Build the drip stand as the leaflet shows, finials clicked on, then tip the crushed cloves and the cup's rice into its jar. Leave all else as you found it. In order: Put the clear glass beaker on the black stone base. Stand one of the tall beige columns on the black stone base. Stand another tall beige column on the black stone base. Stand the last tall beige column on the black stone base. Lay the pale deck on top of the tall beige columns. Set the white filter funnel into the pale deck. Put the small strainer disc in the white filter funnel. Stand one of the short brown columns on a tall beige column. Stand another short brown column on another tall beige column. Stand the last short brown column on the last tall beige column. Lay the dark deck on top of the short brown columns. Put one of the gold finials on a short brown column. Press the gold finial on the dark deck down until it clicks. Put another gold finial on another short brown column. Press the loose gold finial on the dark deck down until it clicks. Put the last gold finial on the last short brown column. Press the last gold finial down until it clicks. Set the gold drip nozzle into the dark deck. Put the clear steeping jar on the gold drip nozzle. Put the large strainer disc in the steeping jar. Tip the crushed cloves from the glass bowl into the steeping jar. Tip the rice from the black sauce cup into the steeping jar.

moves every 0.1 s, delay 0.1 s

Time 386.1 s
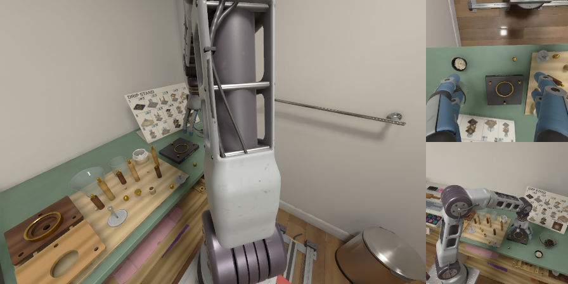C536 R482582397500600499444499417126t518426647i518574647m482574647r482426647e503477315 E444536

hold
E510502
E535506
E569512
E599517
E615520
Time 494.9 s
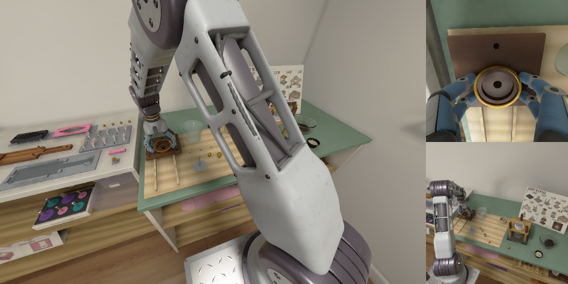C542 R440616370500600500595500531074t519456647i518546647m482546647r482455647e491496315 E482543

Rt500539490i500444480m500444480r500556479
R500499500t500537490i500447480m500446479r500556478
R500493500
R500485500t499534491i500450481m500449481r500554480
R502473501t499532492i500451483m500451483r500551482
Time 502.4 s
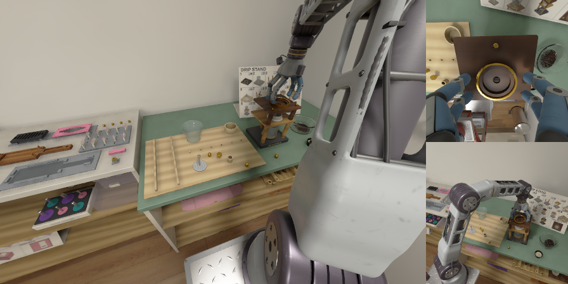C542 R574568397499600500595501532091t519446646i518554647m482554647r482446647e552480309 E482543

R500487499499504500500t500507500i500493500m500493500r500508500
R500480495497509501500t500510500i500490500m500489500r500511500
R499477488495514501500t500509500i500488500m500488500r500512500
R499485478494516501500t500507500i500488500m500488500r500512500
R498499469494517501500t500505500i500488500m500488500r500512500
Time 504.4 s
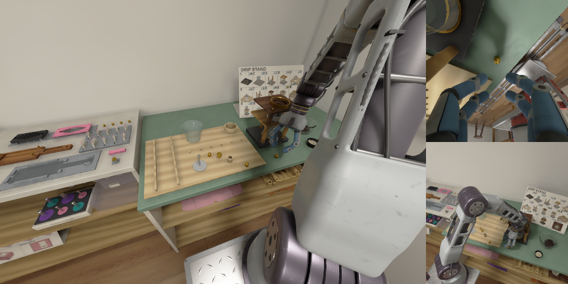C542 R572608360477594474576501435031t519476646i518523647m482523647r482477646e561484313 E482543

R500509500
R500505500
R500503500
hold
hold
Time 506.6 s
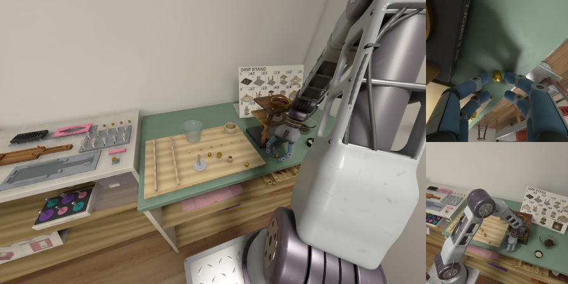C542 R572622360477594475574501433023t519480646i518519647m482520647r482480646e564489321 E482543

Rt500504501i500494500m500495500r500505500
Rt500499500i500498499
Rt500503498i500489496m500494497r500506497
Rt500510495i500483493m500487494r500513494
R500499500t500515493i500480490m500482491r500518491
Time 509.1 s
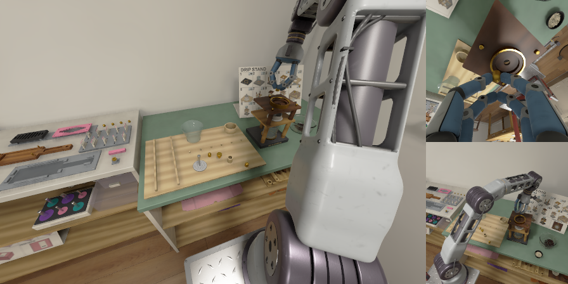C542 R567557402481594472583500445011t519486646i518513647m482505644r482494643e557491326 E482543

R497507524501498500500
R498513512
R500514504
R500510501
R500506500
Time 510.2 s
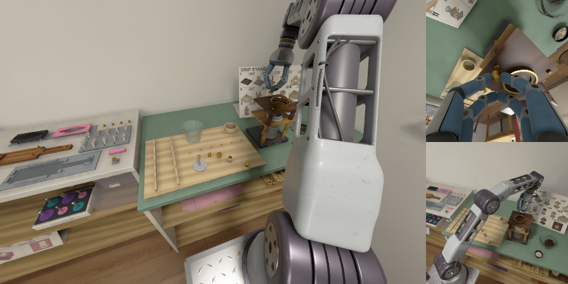C542 R566563411481594472584501446011t519486646i518513647m482505644r482494643e557501337 E482543

R500513500
R500513500500500500500
R500512500
R500509500
R500505500
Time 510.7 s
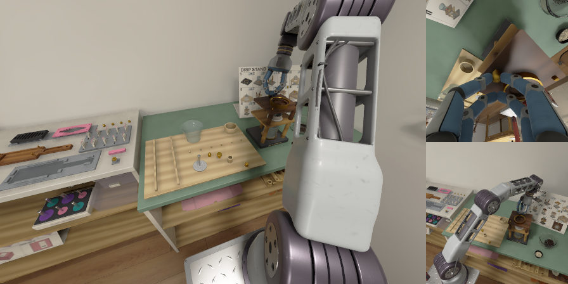C542 R566570411481594471585500447011t519486646i518513647m482505644r482494643e557502337 E482543

R500502500
hold
hold
Rt500510496i500485494m500492496r500509496
Rt500504499i500495498m500497499r500503499
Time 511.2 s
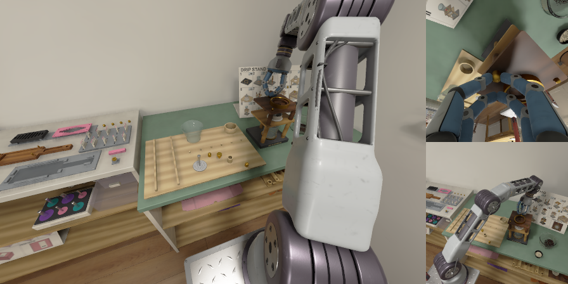C542 R566570411481594471585500447011t519486646i518513647m482505644r482494643e557502338 E482543

Rt500499500i500501500m500501500r500499500
hold
Rt500499500m500501500r500499500
Rt500499500i500500499r500499500
Rt500497500i500502500m500503500r500497500
Rt500496500i500504500m500504500r500497500
Rm500503500r500497500
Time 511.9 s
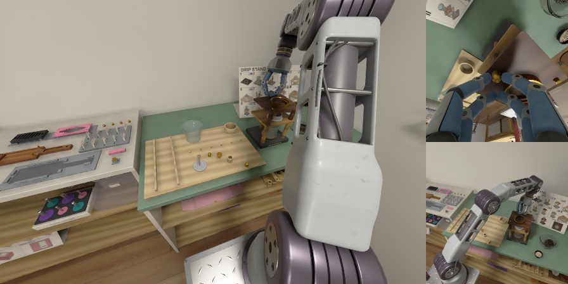C542 R566570411481594471585500447017t519483647i518516647m482508644r482491644e557502338 E482543

Rt500499500i500503500m500506501r500495501
R500499500m500507502r500494502
R500496500m500507502r500493502
R500493500m500505502r500495502
R499491500m500503501
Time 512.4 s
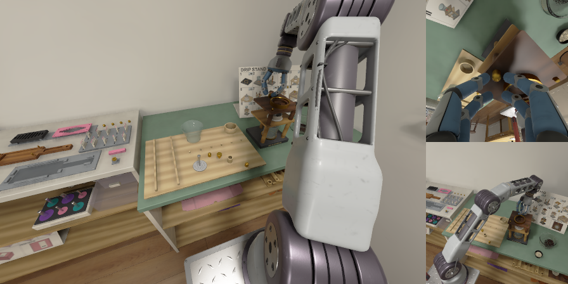C542 R566569411481594471585500447023t519481647i518519647m482516646r482484646e557502338 E482543

R499490500r500498501
R500493500
R500496500m500501500
hold
hold
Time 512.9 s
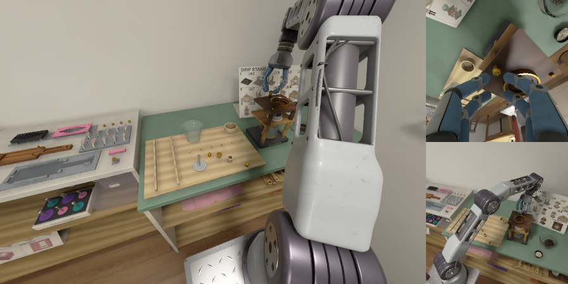C542 R566566411481594471585500447023t519481647i518519647m482518646r482481647e557502337 E482543

hold
Rt500504500i500496500m500497500r500504500
Rt500505500i500494500m500495500r500505500
Rt500505500r500505500
Rt500505500i500494500m500495500r500505500
Rt500505500i500494500m500495500r500505500
Rt500505500i500494500m500495500r500505500
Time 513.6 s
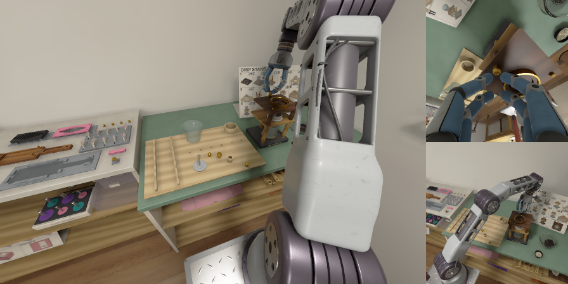C542 R566566411481594471585500447011t519486647i518514647m482514647r482486647e557502337 E482543

Rt500505500i500494500m500495500r500505500
Rt500505500i500494500m500495500r500505500
Rt500505500m500495500r500505500
Rt500501499i500498499m500499499r500502499
R500502500t500512494i500481491m500483492r500517492
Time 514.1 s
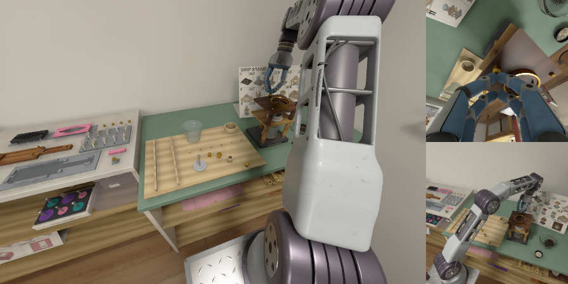C542 R566566411481594471585500447000t519493647i518507648m482507647r482493647e557502337 E482543

R500505499t500508496i500488494m500490495r500511495
R500509499t500505498i500493497m500495498r500506498
R499512499t500504499r500505498
R499515500i500495499r500505498
R499517499t500507497i500491497m500492497r500508496
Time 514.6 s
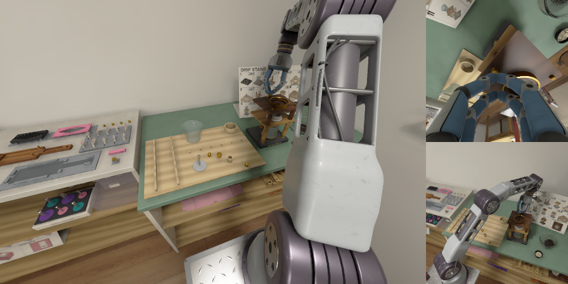C542 R566568411482594472585501447000t518493647i518505645m482507646r482494647e557501337 E482543

R499518499
Rt500508497
Rm500491497r500509497
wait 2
R499512499
R499506499
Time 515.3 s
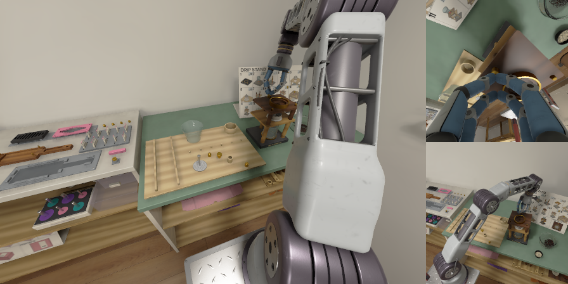C542 R566568411482595474585501447000t518492647i518505645m482506647r482495647e557500336 E482543

R499500500
R499495500r500509496
R499495500t500508497i500490496m500491496r500509495
Ri500488495m500489495r500511495
Rt500509496i500487494m500488494r500512494
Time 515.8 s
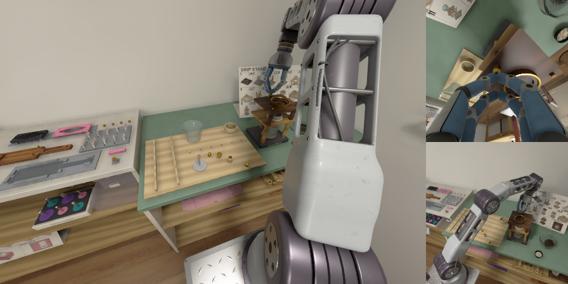C542 R566566411482594472585500447000t518494647i518505647m482506647r482495647e557501337 E482543

Rt500510495i500485493m500487493r500513493
hold
Rt500505497i500492496m500493496r500507496
R500499500t500494499i500505499m500504499r500495499
R500501500t500487500i500513500m500512500r500487500
R500504500t500488500i500514501m500513501r500486501
R500506500r500489501
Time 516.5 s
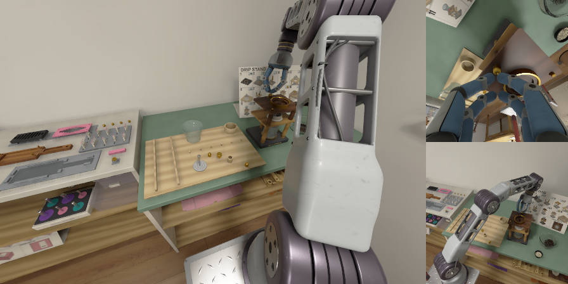C542 R566566411481594471585500447009t518486646i518511646m482512646r482489646e557501337 E482543

R500506500i500506500
R500508500
R500509500
R500507500
R500504500
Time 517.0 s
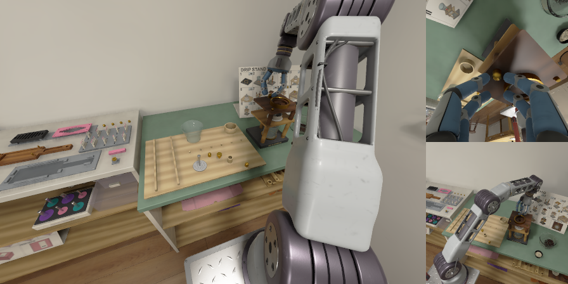C542 R566570411481594471585500447023t518481646i518520646m482519647r482481647e557502337 E482543

R500502500
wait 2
Rt500503500i500497500m500497500r500504500
Rt500505500i500496500m500495500r500505500
Ri500496500r500505500
Rt500505500i500496500m500495500r500505500
Rt500504500i500496500m500495500r500505500
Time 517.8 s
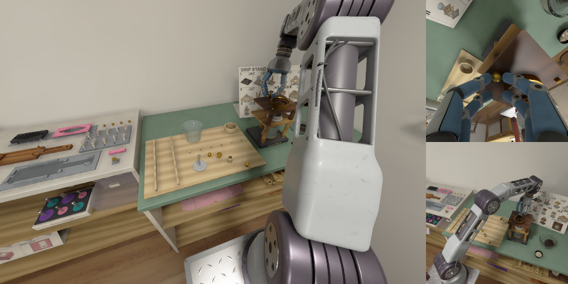C542 R566571411481594471585500447016t518485647i518517646m482516647r482484647e557502338 E482543

Rt500501499i500498499m500498499r500502499
Rt500504498i500493497m500494497r500506497
Rt500508496i500488495m500490495r500510495
Rt500509496i500487495r500510495
Rm500493497
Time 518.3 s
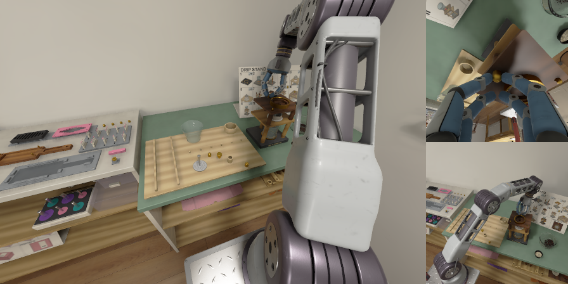C542 R566571411481594471585500447013t518486646i518515646m482509644r482492644e557502337 E482543

R500499500t500509497r500505498
R500497500
R500496500
R500496500
R500497500
Rt500507497i500488496m500496499r500504499
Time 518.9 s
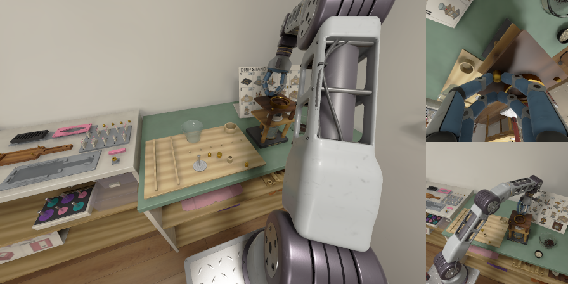C542 R566570411481594471585500447012t518487646i518515646m482507643r482494643e557502337 E482543

Rt500508496i500487495m500495498r500505498
Rt500508497
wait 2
R500502500t500504498i500493498m500497499r500503499
R500505500t500500499i500499500m500500501r500500501
Rt500499500i500501500m500501500r500499500
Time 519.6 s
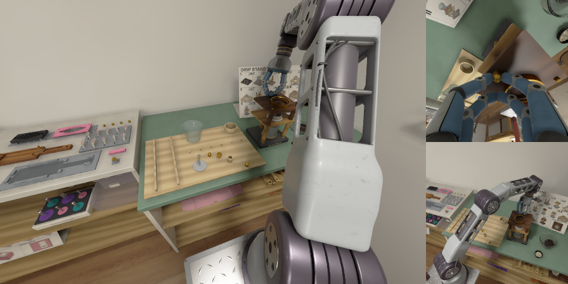C542 R566570411481594471585500447013t518486646i518515646m482507644r482494644e557502337 E482543

hold
Rt500499500i500501500m500501499r500499499
Ri500501500m500502500r500498500
Rt500495499i500505499m500506500r500494500
Rt500493500i500507500m500510502r500489502
Rt500494500i500506500m500511502r500488502
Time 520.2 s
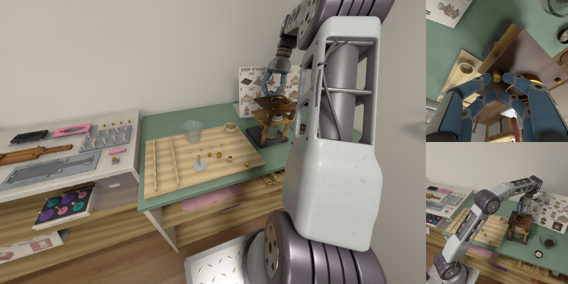C542 R566571411481594471585500447020t518482646i518519646m482511644r482490644e557502337 E482543

Rt500499500i500501500m500507502r500493502
R500496500t500498500i500502500m500507501r500493501
R500489500i500501500
R495477497500501500500m500504501r500496501
R489468492500503500500
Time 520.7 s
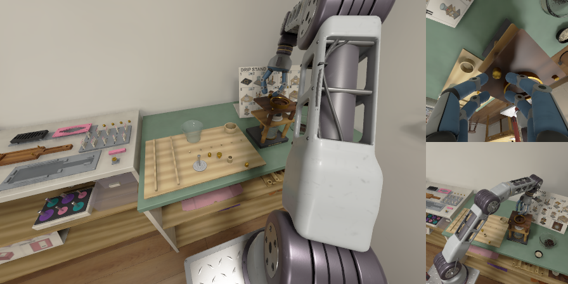C542 R566568411481594471585500447030t518477646i518523646m482522646r482478646e557502337 E482543

R476476484500506500500
R464496476500510500500
R457511471500512500500
R457517470500512500500
R458519471499511501500
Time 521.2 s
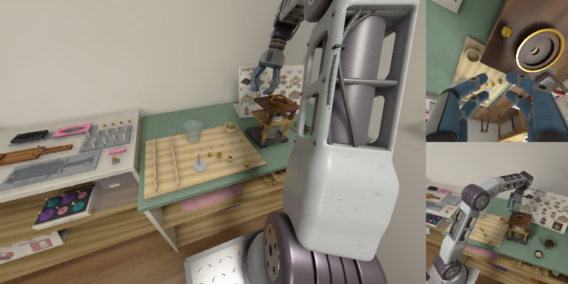C542 R549563400478594474576500434031t518477646i518523646m482524647r482477647e550490326 E482543

R458519471500511501500
R457520471500512500500
R457520471500512500500
R457520472500512500500
R457519471500512501500
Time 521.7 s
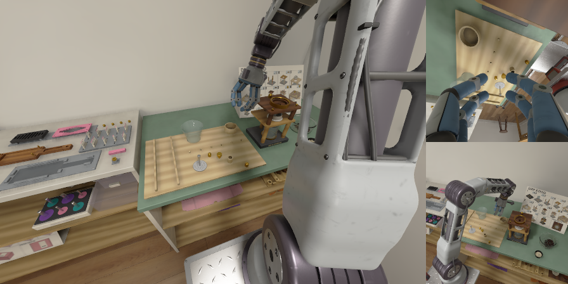C542 R529573386473594479562500421031t518477646i518523646m482524647r482477647e542480311 E482543

R457519471500512501500
R458519471500511500500
R458521471500511500500
R459523472500511501500
R464529476500510501500
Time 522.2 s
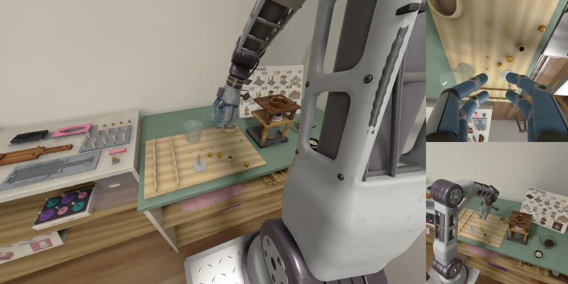C542 R504585369469594485542500409031t518477646i518523646m482524647r482477647e535475300 E482543

R470536480500508500500
R479539486500506500500
R488537492
R495531497
R498524499500501500500
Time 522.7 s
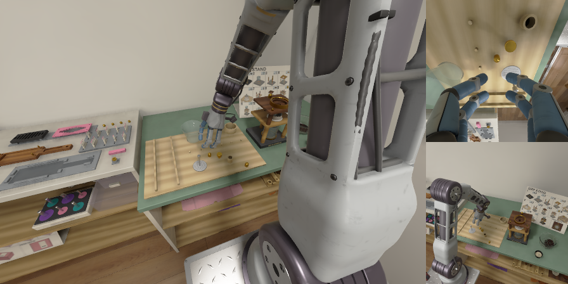C542 R492603361467594489531500405031t518477646i518523646m482524647r482477647e530477303 E482543

R500516499
R500511500
R500506500
R500503500
hold
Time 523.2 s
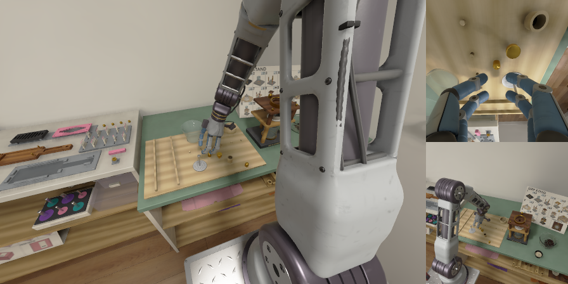C542 R492610361467594489531500405031t518477646i518523646m482524647r482477647e528479308 E482543

hold
hold
R500506501
R500512501
R500518500
R500519499500500501500
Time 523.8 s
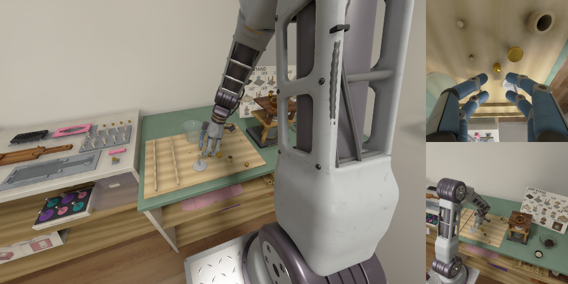C542 R492614362467594489531500405031t518477646i518523646m482524647r482477647e527481311 E482543

R500515500
R500508500
hold
R500501500
hold
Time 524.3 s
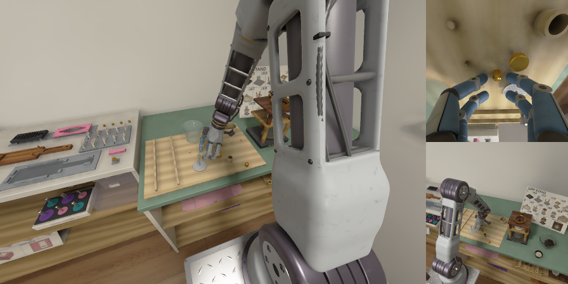C542 R492619361466594489531500405031t518477646i518523646m482524647r482477647e526483315 E482543

hold
R500501500t500502500i500497500m500496500r500504500
Rt500506500i500494500m500493500r500508500
Rt500509500i500490500m500490500r500511500
Rt500511501i500489501m500490500r500506500
Rt500504501i500495501m500494500r500506500
Rt501500500i500499500m500498500r500502500
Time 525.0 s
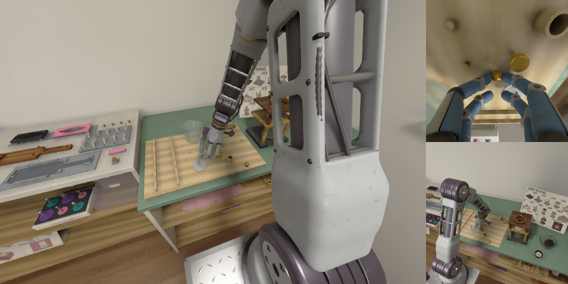C542 R492619362466594489531500405014t518486647i518515647m482514647r482486647e526483315 E482543

Rt500505497i500492496m500494497r500509497
R500501500t500510494i500484492m500487493r500515493
Rt500514493i500480490m500482491r500519490
Rt500513494i500481491r500513493
R500497500t500514495i500481492
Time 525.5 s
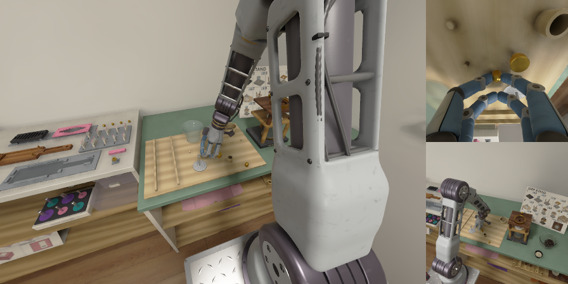C542 R492619362466594489531500405011t519486646i518514646m482506643r482495643e526483315 E482543

R500491500r500512495
R501481500
R502471501500499500500
R507461502500498500500
R515454504500496500500
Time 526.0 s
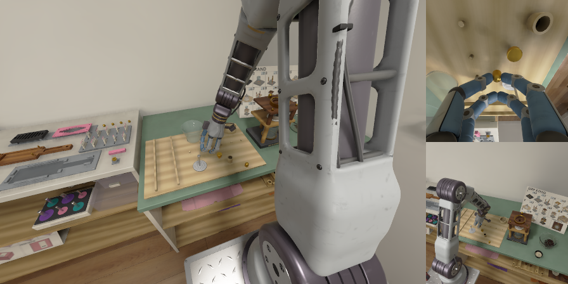C542 R493610362466594489531500405011t519487646i518514646m482506643r482495644e528480310 E482543

R524454507500493500500
R532459510499490500500
R538465511499488500500
R542469512500487500500
R544472513500487499500
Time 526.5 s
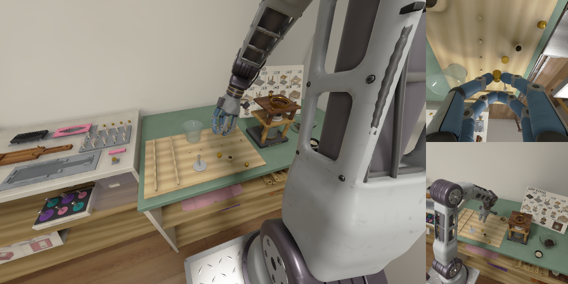C542 R508588366468593484546500411011t519487646i518514646m482506643r482495644e535475300 E482543

R545473513500487499500
R545474513500487500500
R545473513500486500500
R545473513500486500500
R545473513500487499500
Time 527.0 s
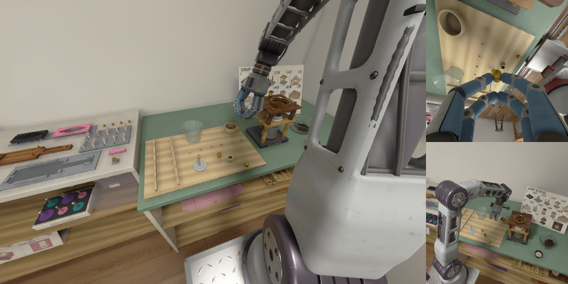C542 R532573373473594477566501425011t519487646i518514646m482506643r482495644e542475301 E482543

R544474513499487499500
R543474512499487500500
R540477511500488500500
R534481510500490500500
R524491508500492500500
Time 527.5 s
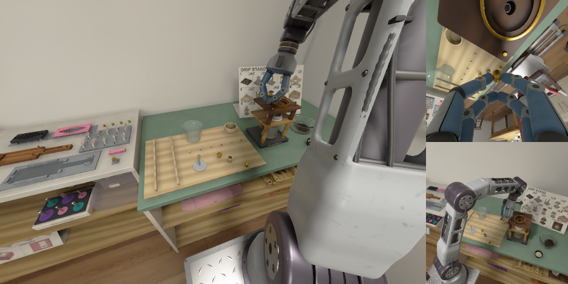C542 R553561378478593472580501441011t519487646i518514646m482506643r482495644e549478306 E482543

R515505504500495499500
R506512501
R502511500
R500507500
R500504501
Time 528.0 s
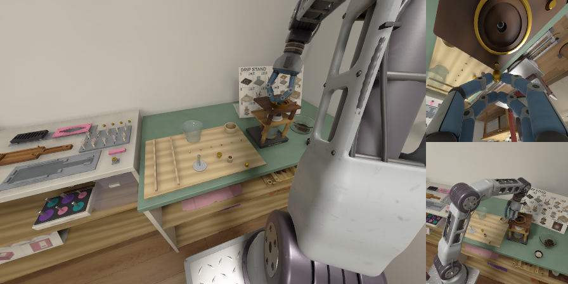C542 R560562381481594470585501447011t519487646i518514646m482506643r482495644e551480310 E482543

hold
R500501500
hold
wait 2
R499505499
R499509499
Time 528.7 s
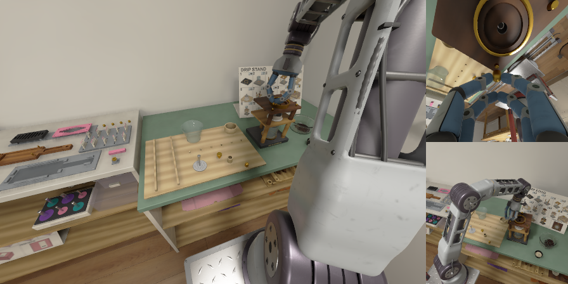C542 R560563381481594471585501447011t519487646i518514646m482506643r482495644e551480310 E482543

R499512499500500501500
R500512500
R500511500
R500509500
hold
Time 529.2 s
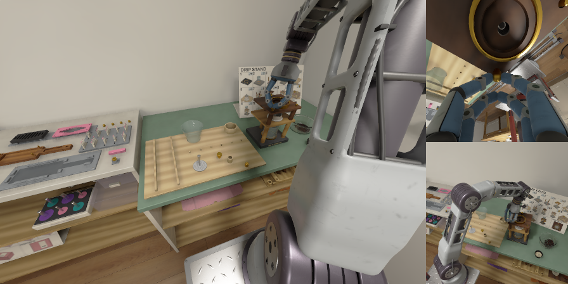C542 R560569380480593470585501447011t519487646i518514646m482506643r482495644e552481311 E482543

hold
R500500500i501481492r500512494
Ri501481492
Rt500510496i501485494m500491496r500509496
Rt500503499i500495499m500497499r500503499
Rt500499500i500501500m500501500r500499500
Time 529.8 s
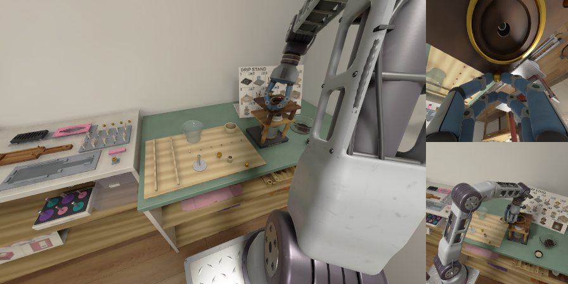C542 R560570380480594471585501447011t519487646i518514646m482506644r482495644e552481312 E482543

hold
Rt500499500r500499500
Ri500500499m500501500r500499500
Rt500497500i500502500m500503500r500497500
Rt500495500i500505500m500504500r500496500
Ri500504500
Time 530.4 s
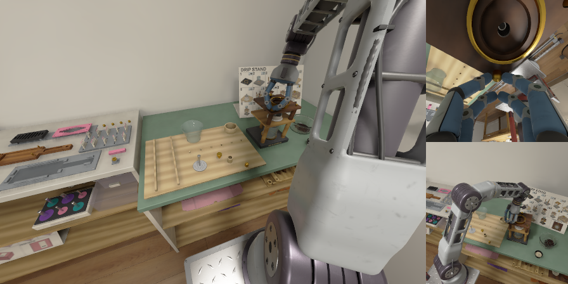C542 R560570380480594471585501447016t519484647i518516646m482509644r482492644e552481312 E482543

Rt500499500i500502500m500505501r500494501
R500499500m500506502r500493502
R500496500t500501500i500499500m500506502r500493502
R500493500m500505502r500495501
R500491500r500497501
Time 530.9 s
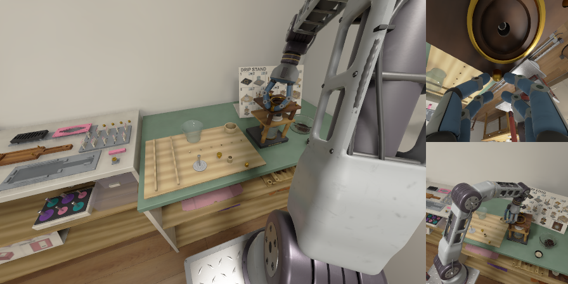C542 R560570380480593471585501447022t519481647i518520647m482516645r482484646e552481312 E482543

R500491500
R500493500r500499500
R500496500m500501500r500499500
hold
hold
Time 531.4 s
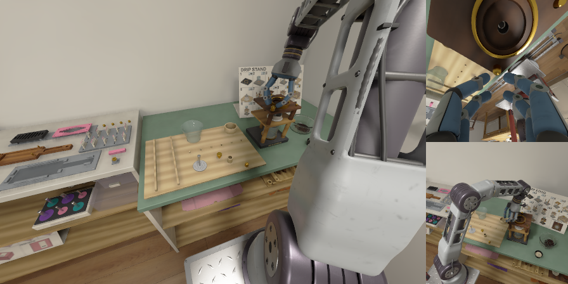C542 R560566380480594471585501447022t519481647i518519646m482519647r482481647e552480311 E482543

hold
Rt500504500i500497500m500497500r500503500
Rt500505500i500495500m500495500r500505500
Rt500505500
Rt500505500i500495500m500495500r500505500
Rt500505500i500495500m500495500r500505500
Rt500505500i500495500m500495500r500505500
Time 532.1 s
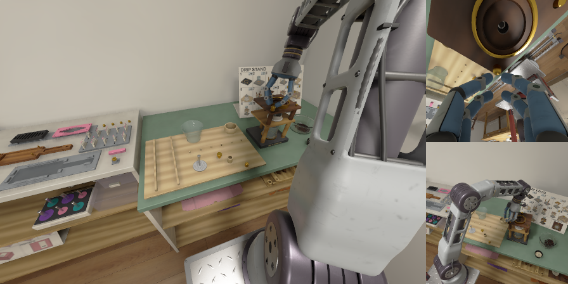C542 R560566380480594471585501447012t519487647i518514647m482514647r482486647e552481311 E482543

Rt500505500i500495500m500495500r500505500
Rt500505500i500495500m500495500r500505500
Rt500505500i500495500m500495500r500505500
Rt500501500i500497500m500497500r500503500
R500502500t500512494i500483492m500484492r500516492
